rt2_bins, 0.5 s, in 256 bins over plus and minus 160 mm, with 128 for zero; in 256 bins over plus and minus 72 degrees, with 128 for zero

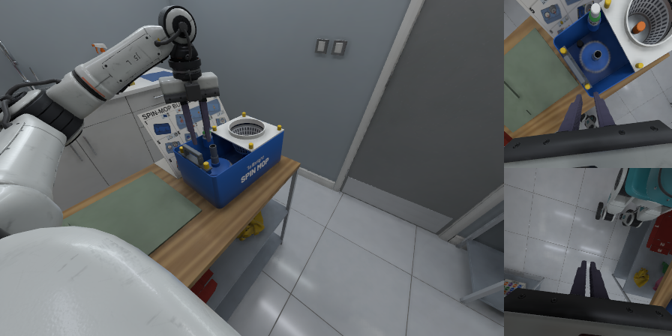R 362 -279 310, 0 2 -100, -7 100 2, 9. L 440 432 291, 0 0 -100, 86 -52 0, 29. Base. Head 34 40. Camera 140 48 568, 63 43 -65, 56 -83 0

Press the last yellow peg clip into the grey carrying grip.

0 128 128 128 128 128 128 236 128 128 154 128 128 128 198 128 128 128 128 128
